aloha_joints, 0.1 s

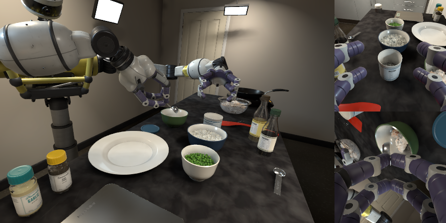R joints 91 0 -78 75 -76 55 8, 683 367 152, -2 76 -65, -47 -58 -66, 0, tips 30 -10 233, 29 11 233, -29 10 233, -29 -9 233. L joints 60 75 -47 80 -40 62 -153, 811 612 182, 54 -77 -34, -82 -57 1, 102, tips 29 64 234, 29 -64 235, -29 -64 234, -29 63 234. Torso joints 524. Camera 1274 -78 337, -73 60 -33, 61 79 6
[1.045, 1.312, -0.816, 1.394, -0.703, 1.087, -2.677, 0.51, 0.029, 0.064, 0.234, 0.029, -0.064, 0.235, -0.029, -0.064, 0.234, -0.029, 0.063, 0.234, 1.587, 0.006, -1.361, 1.303, -1.328, 0.957, 0.139, 0.00, 0.030, -0.010, 0.233, 0.029, 0.011, 0.233, -0.029, 0.010, 0.233, -0.029, -0.009, 0.233, 0.524]

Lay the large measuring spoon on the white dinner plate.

[1.043, 1.313, -0.816, 1.395, -0.700, 1.085, -2.679, 0.51, 0.029, 0.064, 0.234, 0.029, -0.064, 0.235, -0.029, -0.064, 0.234, -0.029, 0.064, 0.234, 1.593, 0.007, -1.356, 1.302, -1.323, 0.963, 0.138, 0.00, 0.030, 0.010, 0.223, 0.028, -0.018, 0.218, -0.029, -0.018, 0.218, -0.029, 0.019, 0.218, 0.524]
